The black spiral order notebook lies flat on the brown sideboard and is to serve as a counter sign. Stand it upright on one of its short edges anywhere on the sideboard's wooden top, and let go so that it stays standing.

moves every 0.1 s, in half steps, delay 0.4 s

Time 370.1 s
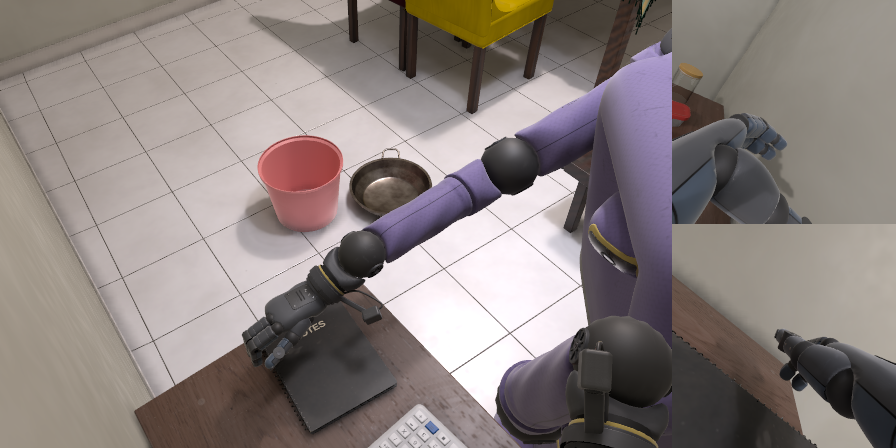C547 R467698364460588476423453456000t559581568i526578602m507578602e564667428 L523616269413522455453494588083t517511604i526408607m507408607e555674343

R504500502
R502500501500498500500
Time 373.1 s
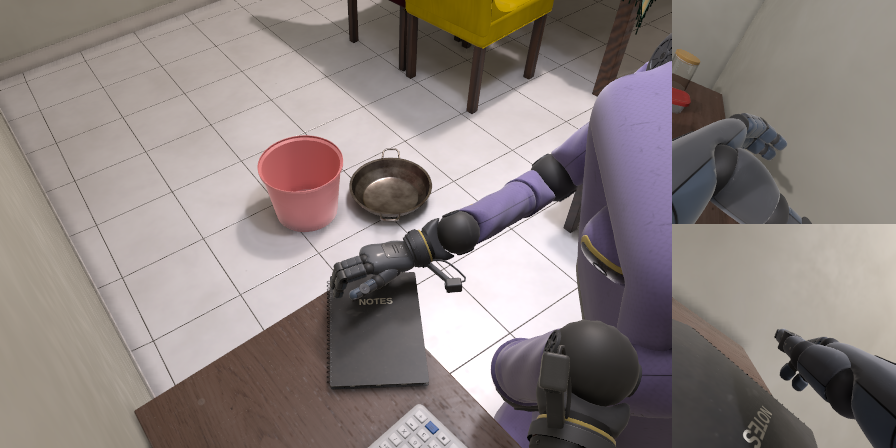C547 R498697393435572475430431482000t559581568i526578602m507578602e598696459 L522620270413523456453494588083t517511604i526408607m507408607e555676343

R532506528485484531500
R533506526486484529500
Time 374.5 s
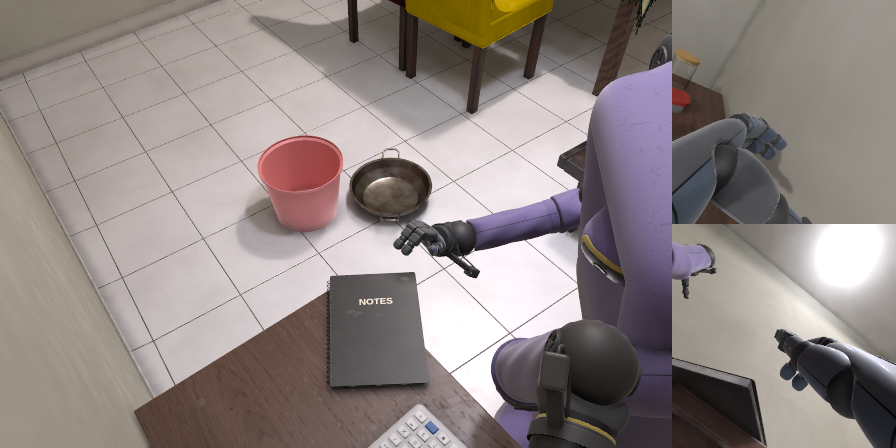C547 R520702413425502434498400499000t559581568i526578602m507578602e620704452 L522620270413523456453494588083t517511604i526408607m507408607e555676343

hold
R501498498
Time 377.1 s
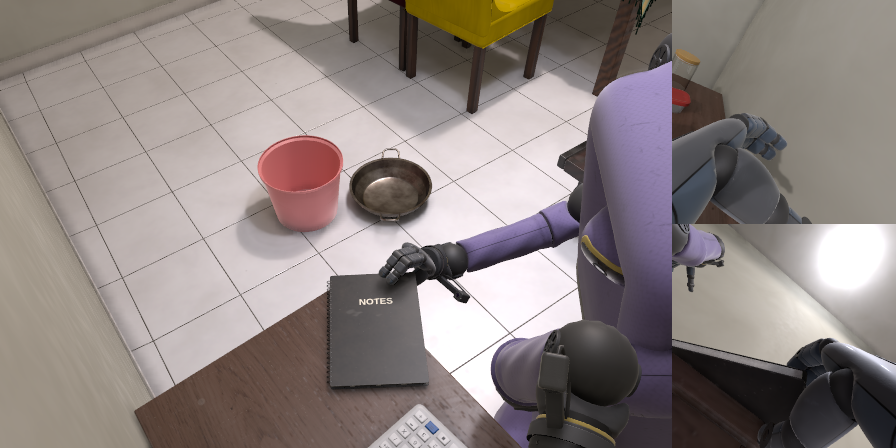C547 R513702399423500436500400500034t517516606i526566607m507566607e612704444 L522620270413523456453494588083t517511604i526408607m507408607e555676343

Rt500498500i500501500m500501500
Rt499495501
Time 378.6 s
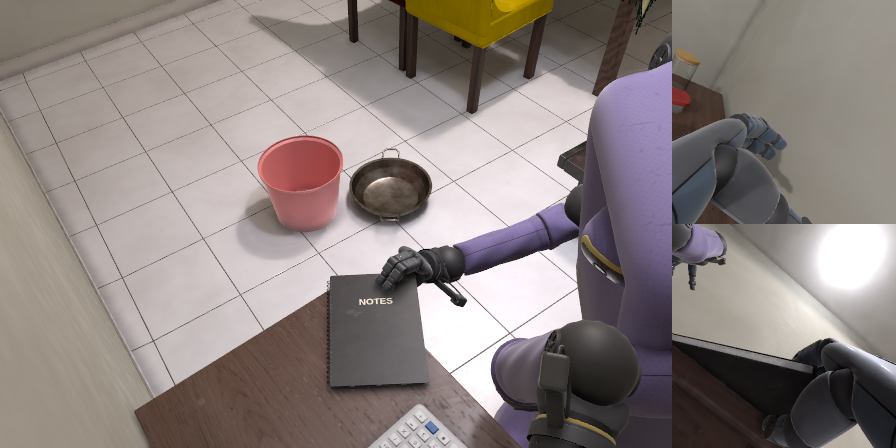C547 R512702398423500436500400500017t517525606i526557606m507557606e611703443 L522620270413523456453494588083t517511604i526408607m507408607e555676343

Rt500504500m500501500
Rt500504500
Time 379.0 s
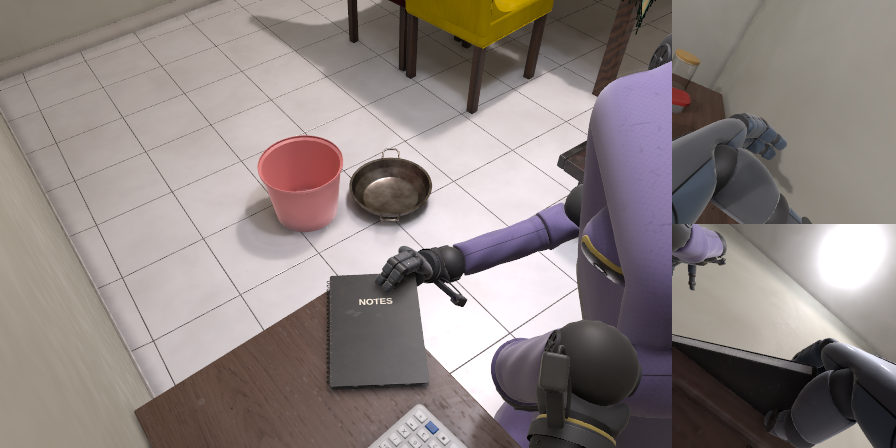C547 R512702398423500436500400500012t517530606i526557606m507557606e611703443 L522620270413523456453494588083t517511604i526408607m507408607e555676343

Rt504530483i500478489m500488495
Rt504530483i500478489m500488495
Rm500489496
Ri500479490
hold
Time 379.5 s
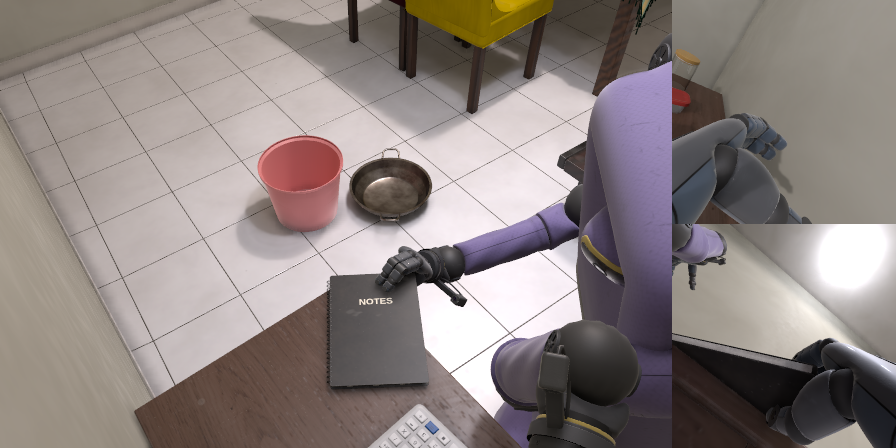C547 R512702398423500436500400500007t517533605i526555606m507555606e611703443 L522620270413523456453494588083t517511604i526408607m507408607e555676343

hold
R503482499509500499500
R502464496520500499500
R500450494528500501500
R501442492533500503500
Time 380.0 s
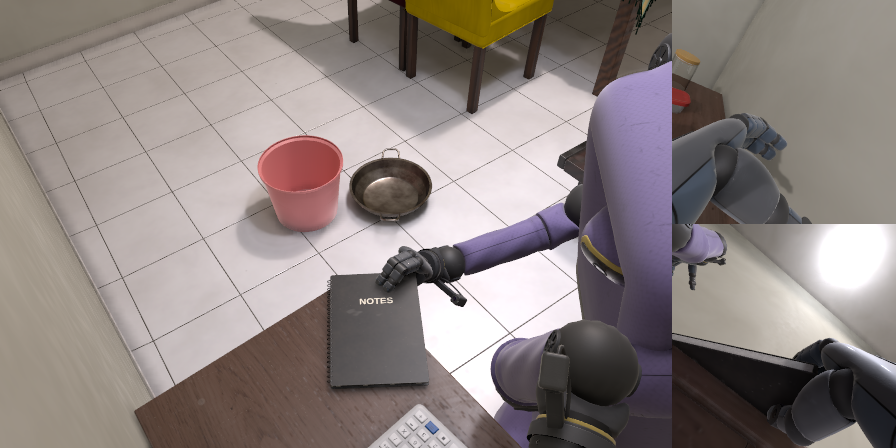C547 R512702398423500436500400500007t517533605i526555606m507555606e611703443 L522620270413523456453494588083t517511604i526408607m507408607e555676343

R501438487534500501500
R503438482534500501500
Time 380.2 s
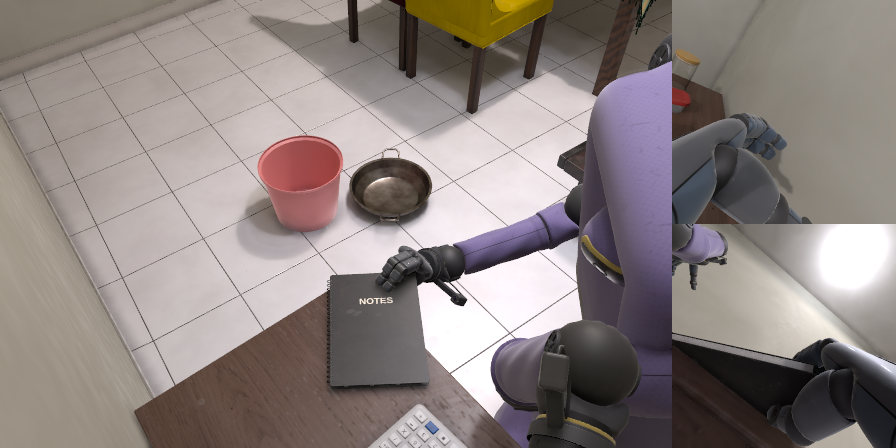C547 R512700398423503436500400495007t517533605i526555606m507555606e612703446 L522620270413523456453494588083t517511604i526408607m507408607e555676343

R503440477536500502500
R502442475536500502500
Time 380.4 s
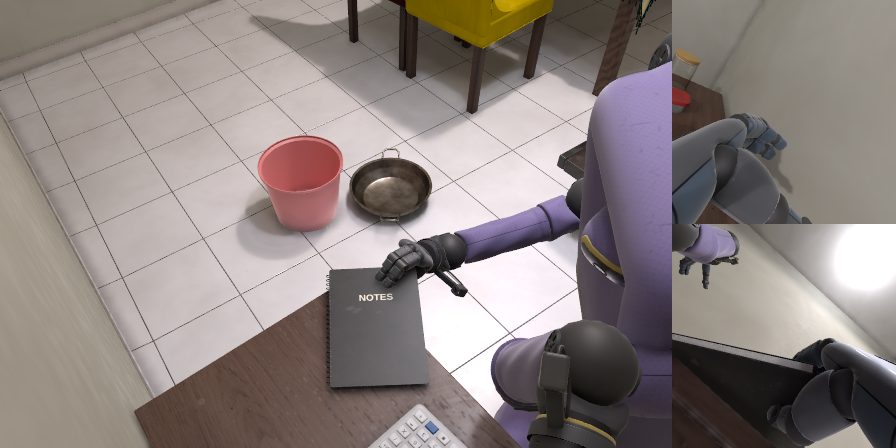C547 R512695397423510437500401484007t517533605i526555606m507555606e613703452 L522620270413523456453494588083t517511604i526408607m507408607e555676343

R503444471534500501500
R502444468534500501500
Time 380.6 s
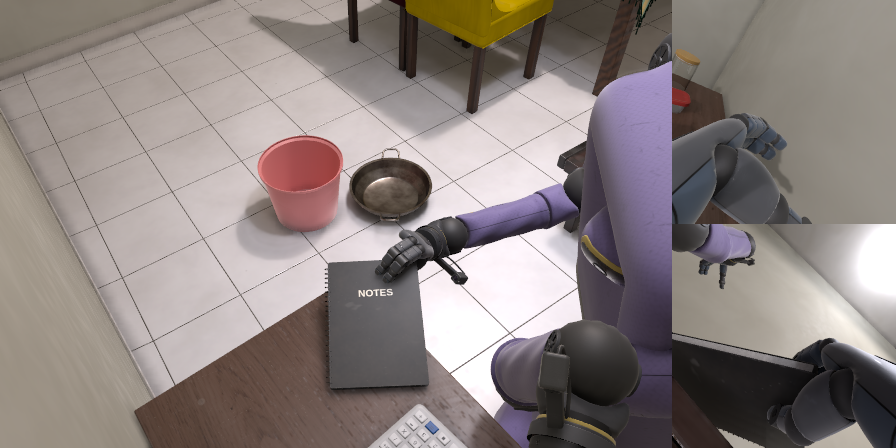C547 R512689396423518439500404471007t517533605i526555606m507555606e611701459 L522620270413523455453494588083t517511604i526408607m507408607e555676343

R502450468532500500500
R501456470530500501500
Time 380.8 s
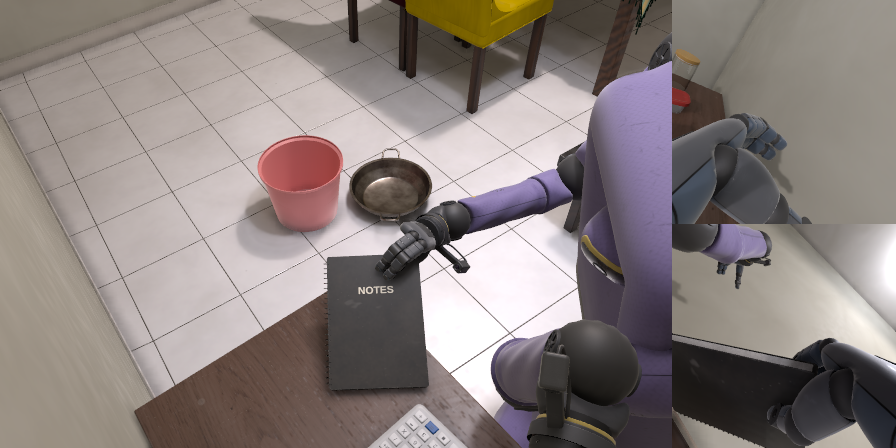C547 R512683393423526442501409458007t517533605i526555606m507555606e606697468 L522620270413523455453494588083t517511604i526408607m507408607e555676343

R502460468528500501500
R502460464530500501500e414384515
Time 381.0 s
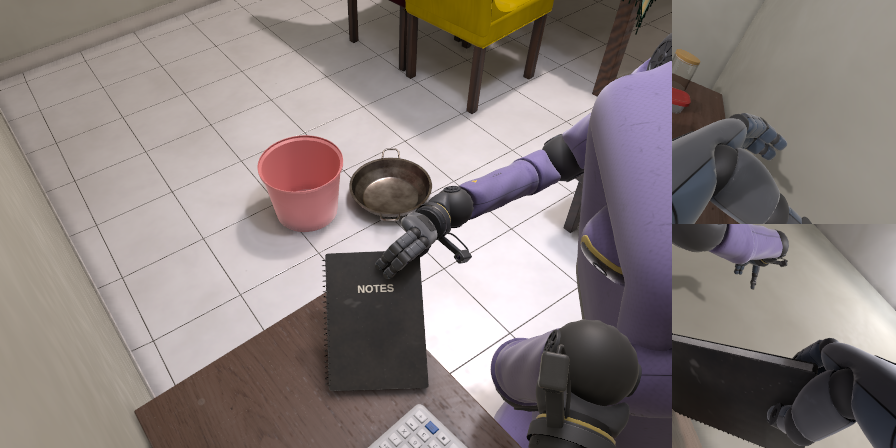C547 R512678390423533446502416446007t517533605i526555606m507555606e597688477 L522620270413523455453494588083t517511604i526408607m507408607e555676343

R503462460532500500500e420386495
R504460454534500501500e420378478
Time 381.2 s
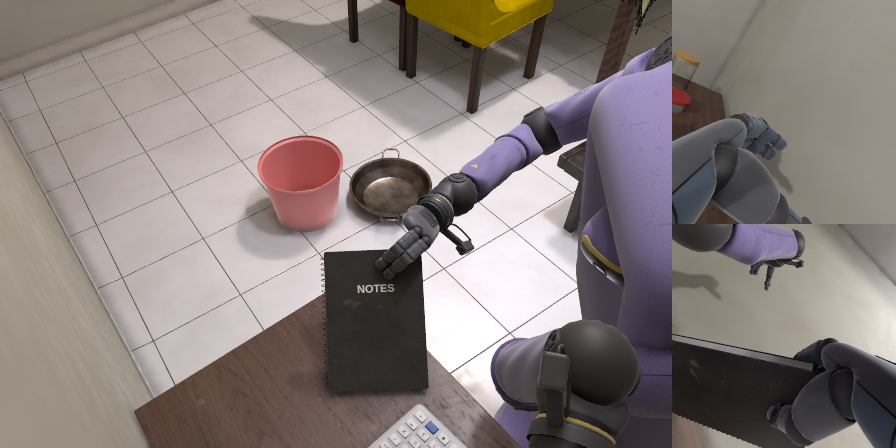C547 R512674387423538449502421439007t517533605i526555606m507555606e591682482 L522620270413523455453494588083t517511604i526408607m507408607e555676343

R503462450534500501500e427372462
R504466448534500501500e437370448
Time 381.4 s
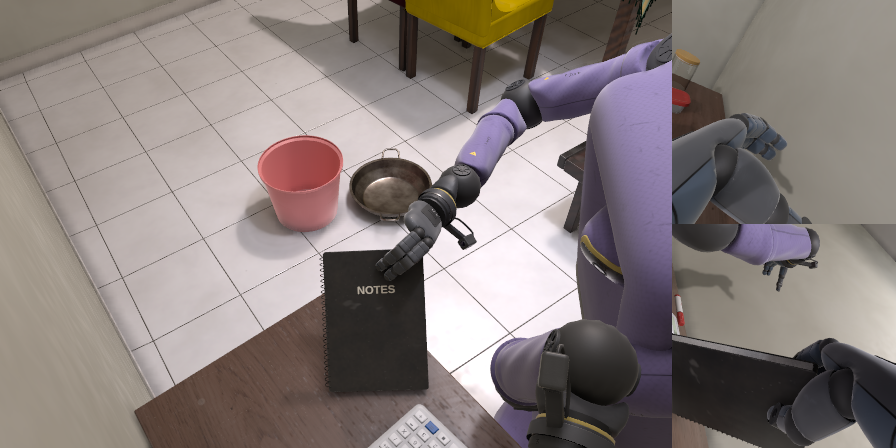C547 R512670383422544455502430429007t517533605i526555606m507555606e577663486 L522620270413523455453494588083t517511604i526408607m507408607e555676343

R505470446536500502500e447378433
R504474443536500502500e458384423
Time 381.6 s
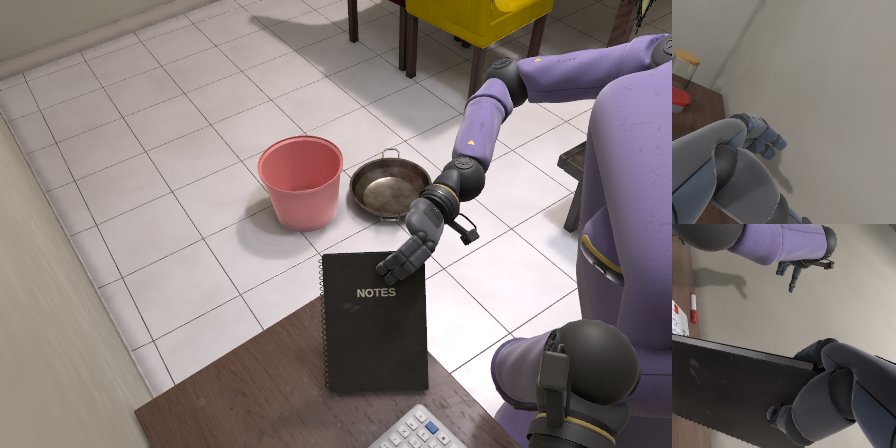C547 R512667380422548459502437423007t517533605i526555606m507555606e573657486 L522620270413523455453494588083t517511604i526408607m507408607e555676343

R504478441535498499500
R504482441535500499500
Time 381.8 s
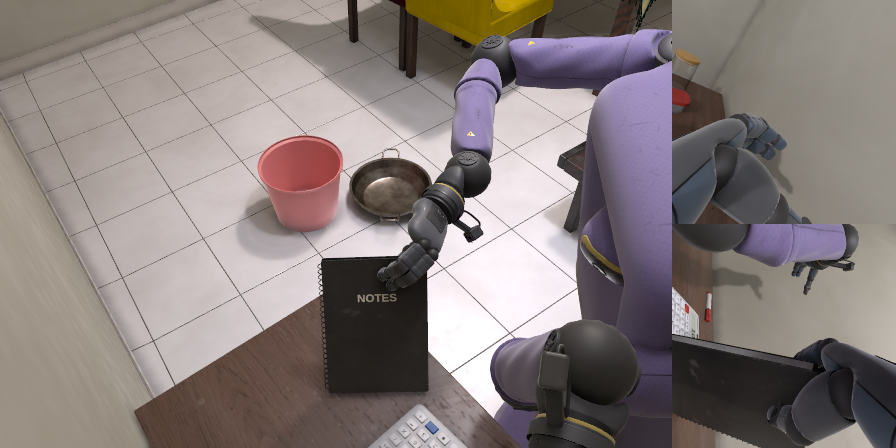C547 R512663373422554467502450413007t517533605i526555606m507555606e561636479 L522620270413523455453494588083t517511604i526408607m507408607e555676343

R506488444534500501500
R507492451530500501500
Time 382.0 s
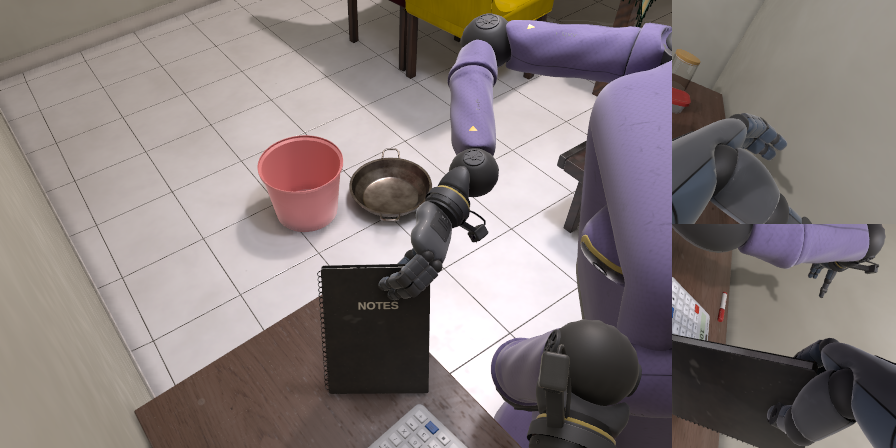C547 R513661368422557475502463407007t517533604i526555606m507556606e556624471 L522620270413523455453494588083t517511604i526408607m507408607e555676343

R508494460523500501500
R506496470517500500500
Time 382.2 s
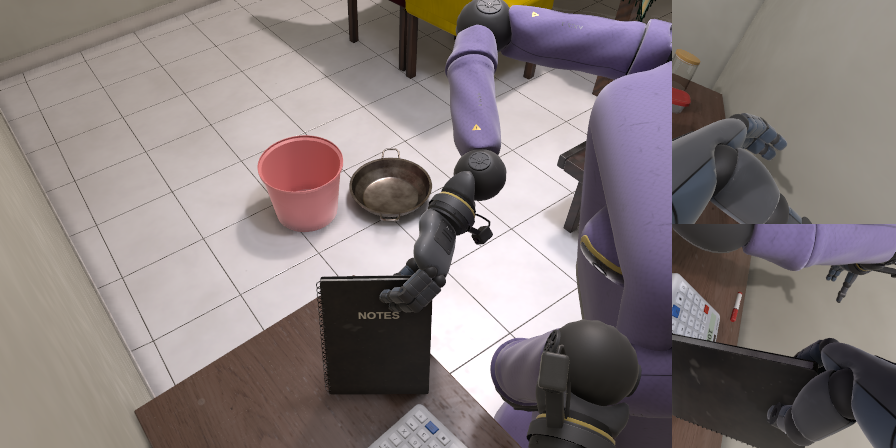C547 R513660362422560483503476403007t517533604i526556606m507556606e554612460 L522620270413523455453494588083t517511604i526408607m507408607e555676343

R504498480511500500500
Rt503528485i500478489m500488495
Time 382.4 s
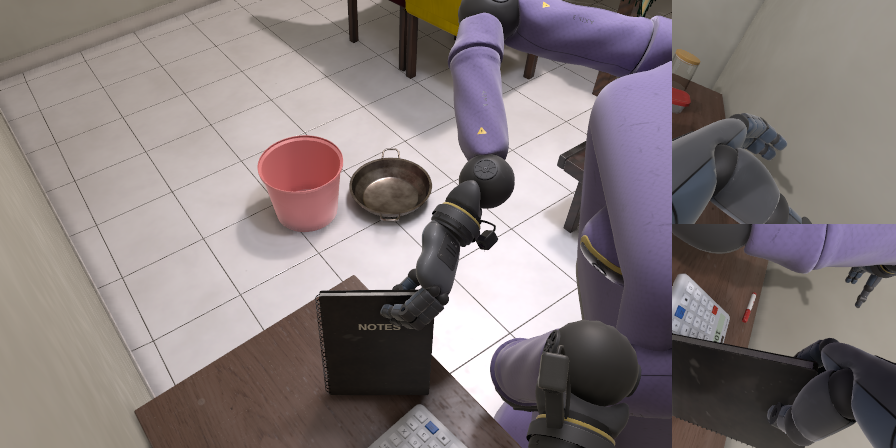C547 R513659358421561489503486401007t517533604i526556606m507556606e554607455 L522620270413523455453494588083t517511604i526408607m507408607e555676343

hold
R504498502500498500500
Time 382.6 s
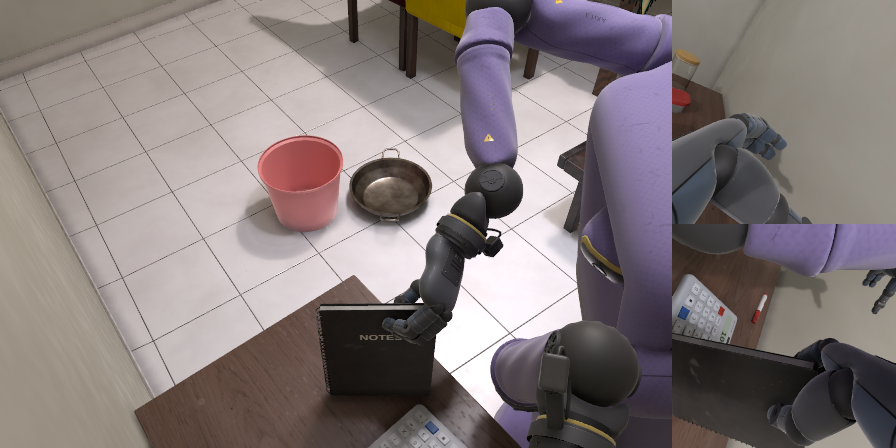C547 R513659353421561496502497400007t517533604i526556606m507556606e555599444 L522620270413523455453494588083t517511604i526408607m507408607e555676343

hold
hold
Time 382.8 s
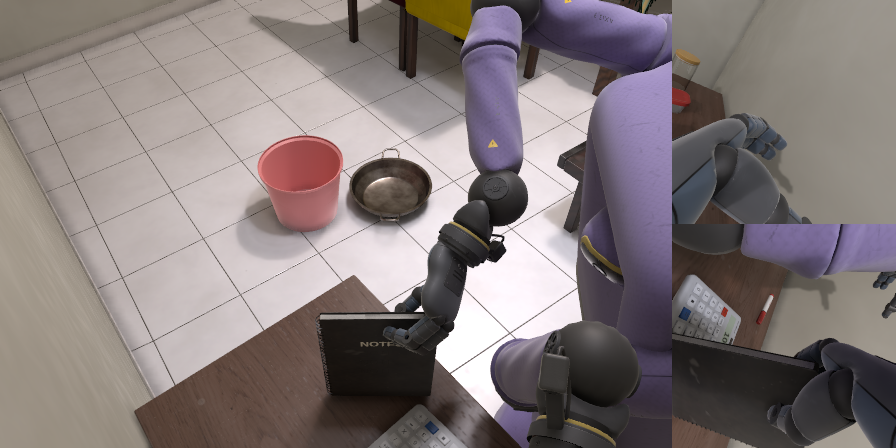C547 R513659351421561498502500400007t517533604i526556606m507556606e556598442 L522620270413523456453494588083t517511604i526408607m507408607e555676343

R504500506496500498500
R504502510494500500500
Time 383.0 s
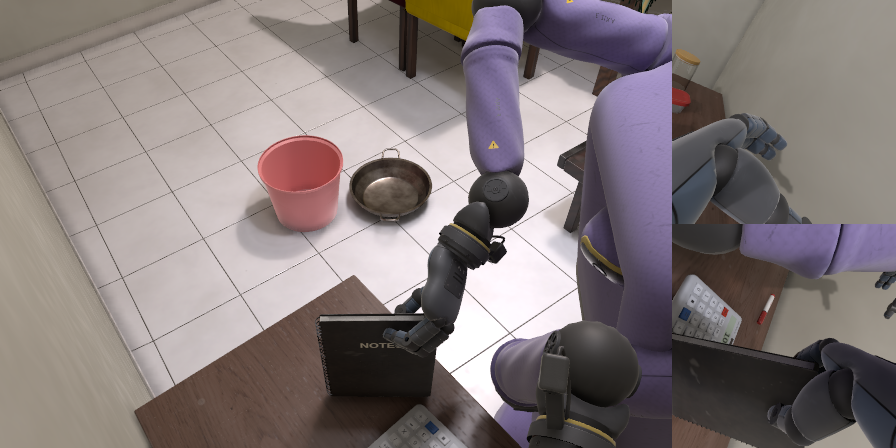C547 R513659351421561498502500400007t517533604i526556606m507556606e556598442 L522620270413523456453494588083t517511604i526408607m507408607e555676343

R503502508
hold
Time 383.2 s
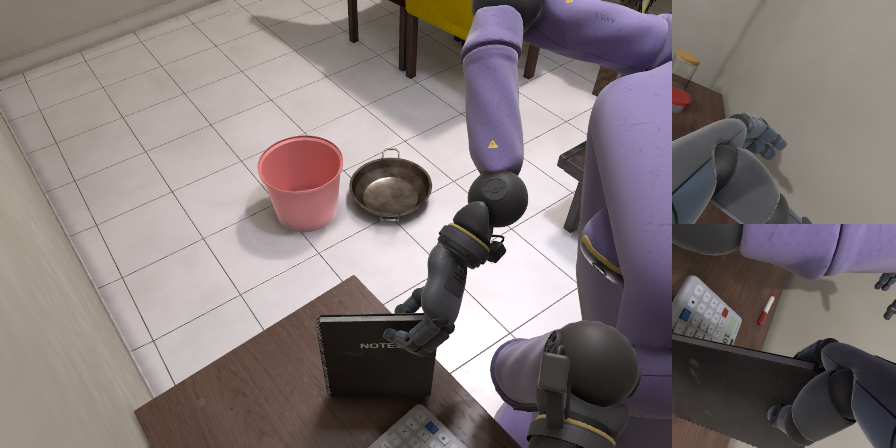C547 R513659351421562498503500400007t517533604i526556606m507556606e556598442 L522620270413523456453494588083t517511604i526408607m507408607e555676343

hold
hold
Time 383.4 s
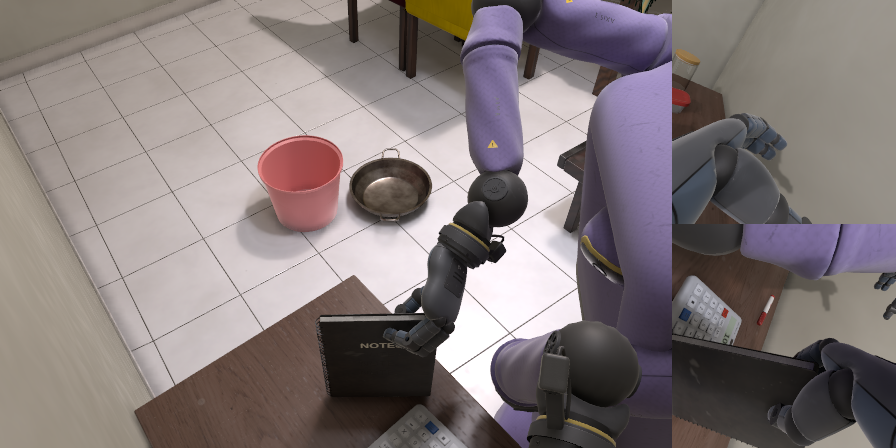C547 R513659351421562497503499400007t517533604i526556606m507556606e555599444 L522620270413523456453494588083t517511604i526408607m507408607e555676343

Rt503522489i500483492m500491496
R504500502t501508497i500494498m500497499
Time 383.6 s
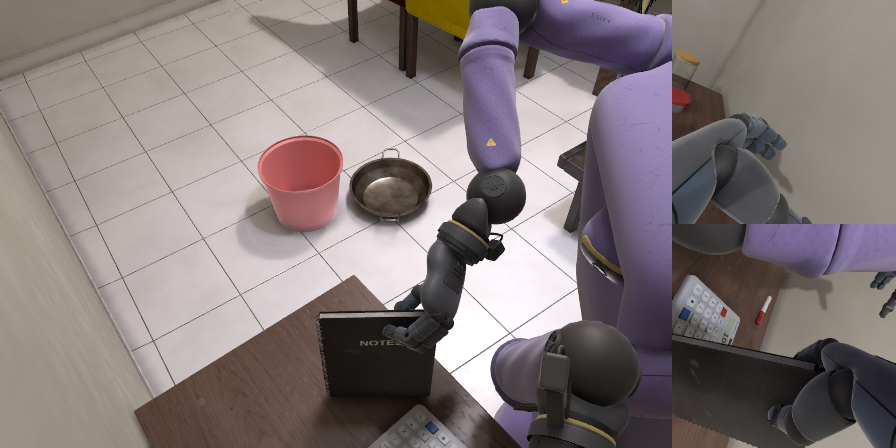C547 R513659352421561496503497400007t516533604i526556606m507556606e555600444 L522620270413523456453494588083t517511604i526408607m507408607e555676343

Rt500499500i500501500m500501500
Rt500497500i500503500m500503500
Rt500496500i500505500m500505500
Rt501478500i500517500m500517500
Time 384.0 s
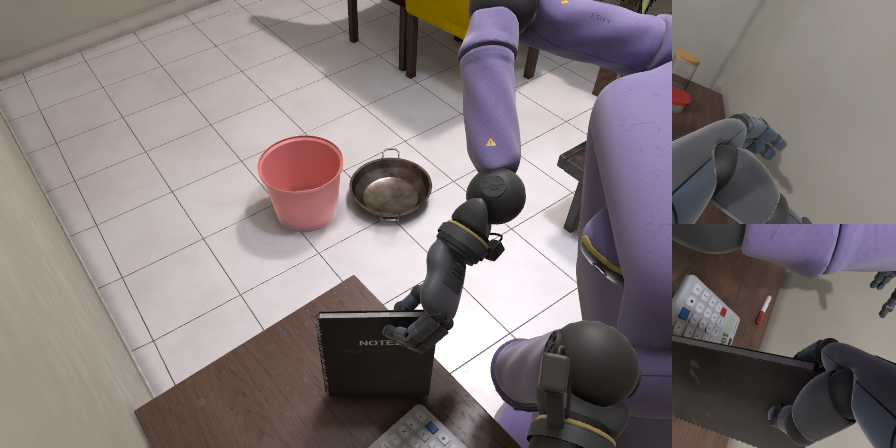C547 R513659352421561496503497400007t516533604i526556606m507556606e555600444 L522620270413523456453494588083t517511604i526408607m507408607e555676343

Rt501468501i500527500m500525501
Rt501467500i500529500m500529500
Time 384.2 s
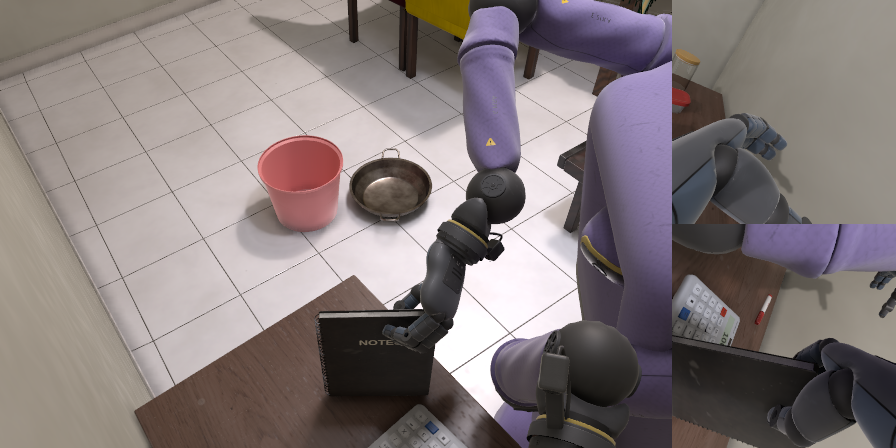C547 R513659352421561496503498400010t516531605i526557606m507557606e555600444 L522620270413523456453494588083t517511604i526408607m507408607e555676343

R504496502t500475499m500519500
R508490501
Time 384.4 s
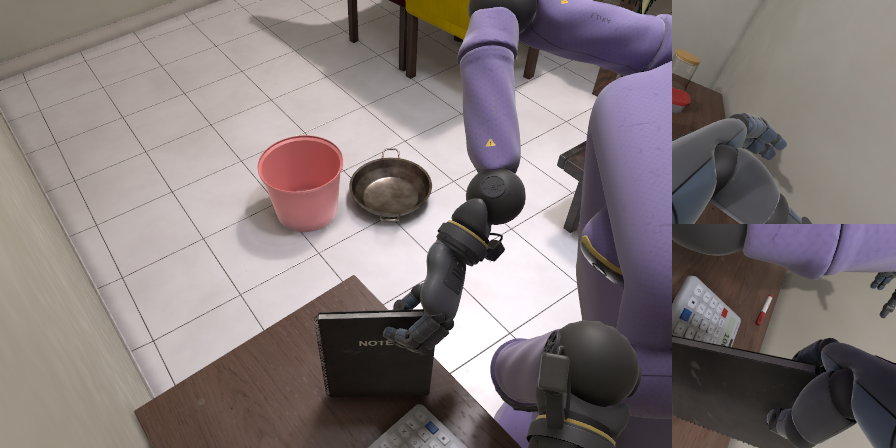C547 R513659352421562496503498400016t516529605i526560606m507560606e555600444 L522620270413523456453494588083t517511604i526408607m507408607e555676343

R513482501
R526466500m500501500
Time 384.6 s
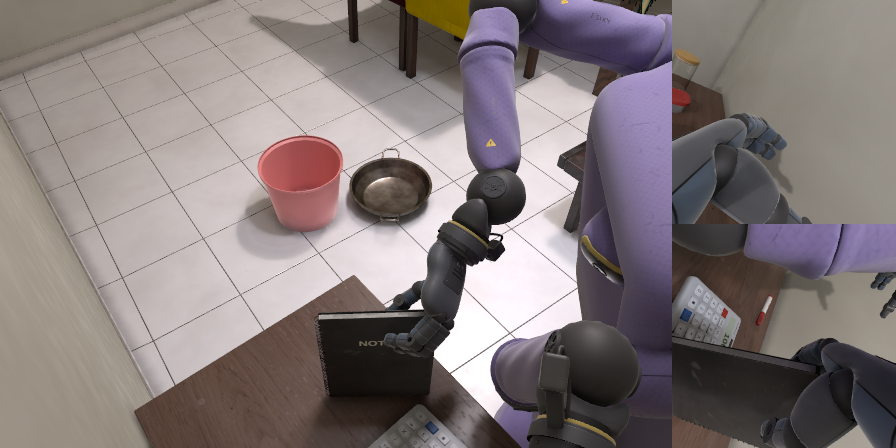C547 R513659352421562496503498400054t517508606i526578607m507578607e555600444 L522620270413523456453494588083t517511604i526408607m507408607e555676343

R539446501
R550428503494500500500
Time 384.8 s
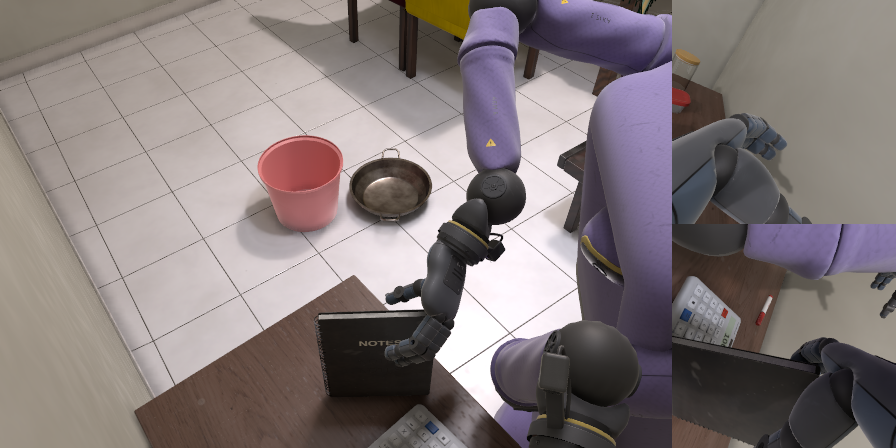C547 R513659352421562496503498400082t517493605i526590607m507590607e555599444 L522620270413523456453494588083t517511604i526408607m507408607e555676343

R557418504487500499500
R556420506478500500500
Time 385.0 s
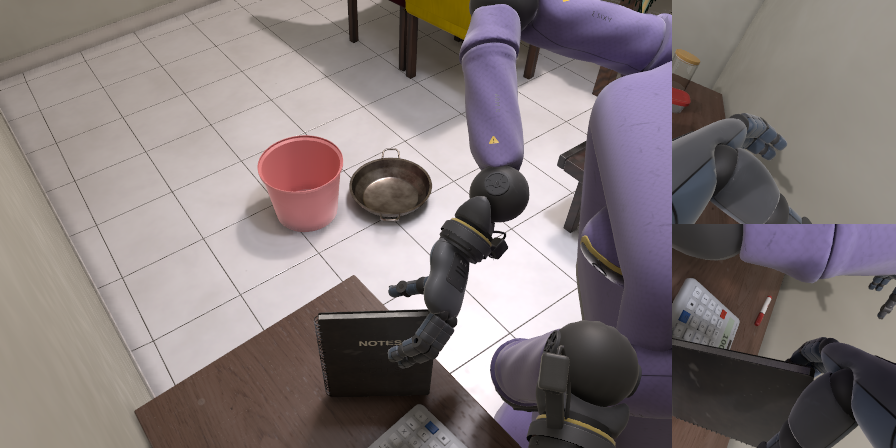C547 R515657352421562496503498400083t517490604i526592607m507592607e556597445 L522620270413523456453494588083t517511604i526408607m507408607e555676343

R552424504474500500500
R541444506475500498500e505502535
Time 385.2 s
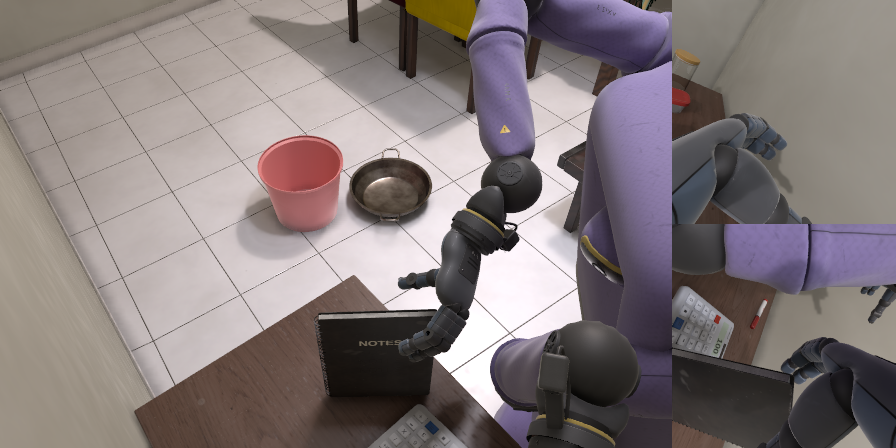C547 R519650352421562496503497400083t517489604i526592607m507592607e559592446 L522620270413523456453494588083t517511604i526408607m507408607e555676343

R529462503480500501500
R514478502489500500500
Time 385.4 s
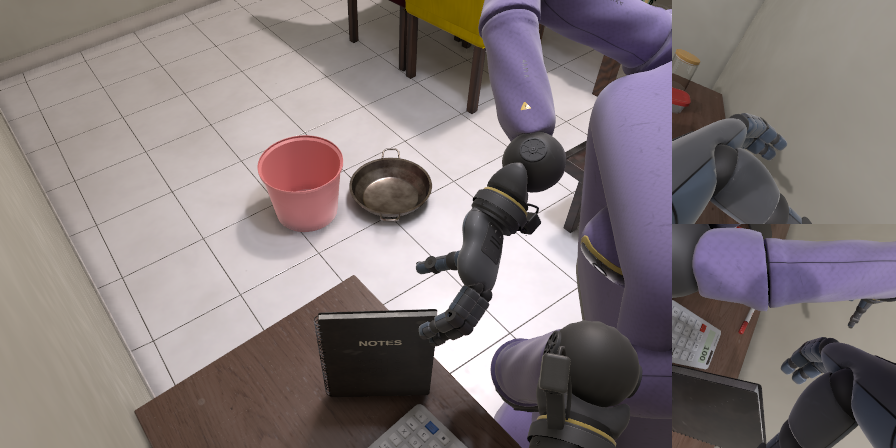C547 R525641352421561492503491400083t517489604i526592607m507592607e561589450 L522620270413523456453494588083t517511604i526408607m507408607e555676343

hold
hold
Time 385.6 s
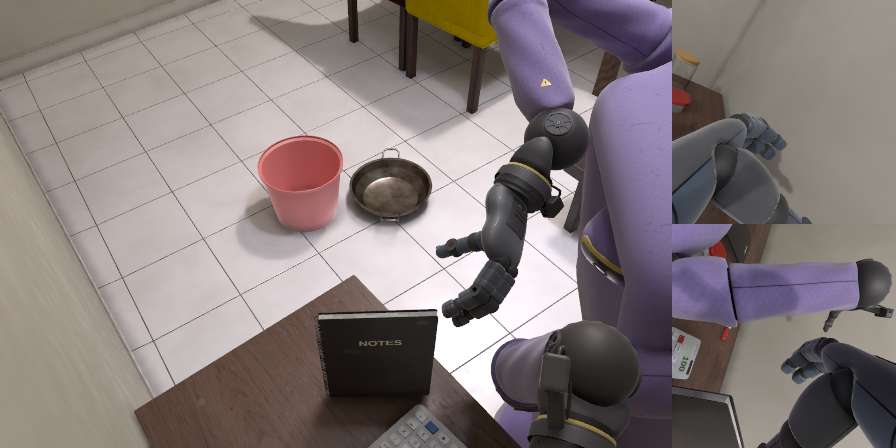C547 R531634353422561486503481402083t517489604i526592607m507592607e562589454 L522620270413523456453494588083t517511604i526408607m507408607e555676343

R503498499
hold
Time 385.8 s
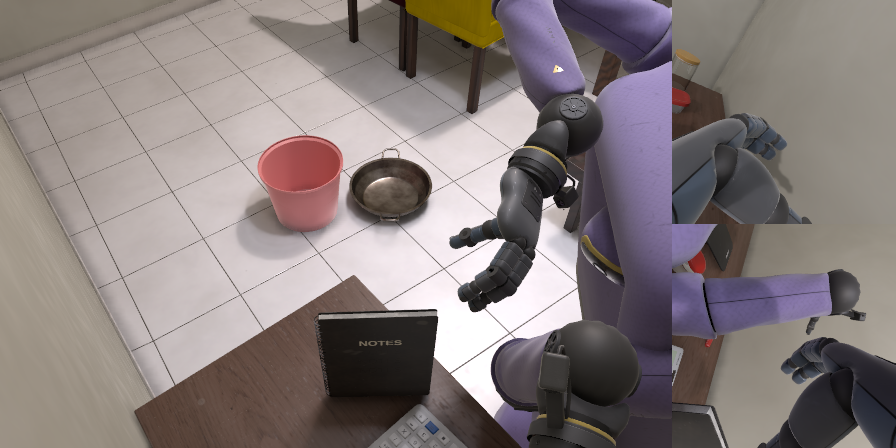C547 R533631353422560483503475403083t517489604i526592607m507592607e562589455 L522620270413523456453494588083t517511604i526408607m507408607e555676343

hold
hold
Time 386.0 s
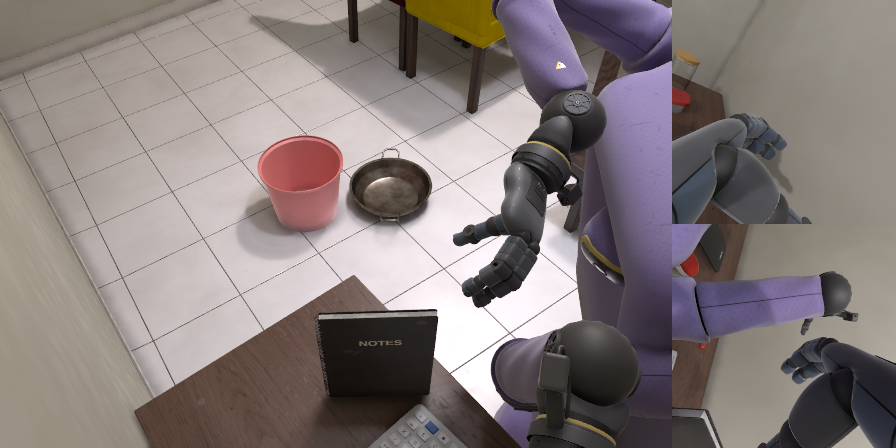C547 R533631353422560482503474403083t517489604i526592607m507592607e562589456 L522620270413523456453494588083t517511604i526408607m507408607e555676343

hold
hold
